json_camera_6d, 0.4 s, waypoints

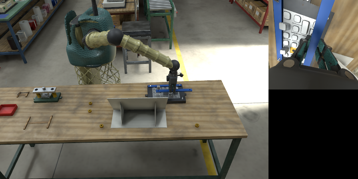R 306 -2 1785, 5 76 64, -1 64 -76, 26. Base. Camera 1276, -5 -77 -64
{"arm": {"position": [0.306, -0.002, 1.785], "rotation": [0.999, -0.032, -0.039, -0.009, 0.644, -0.765], "gripper": 0.026}, "base": [0.000, 0.000, 0.000]}

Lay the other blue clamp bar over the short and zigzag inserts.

{"arm": {"position": [0.273, 0.017, 1.781], "rotation": [0.999, -0.033, -0.039, -0.008, 0.644, -0.765], "gripper": 0.016}, "base": [0.000, 0.000, 0.000]}
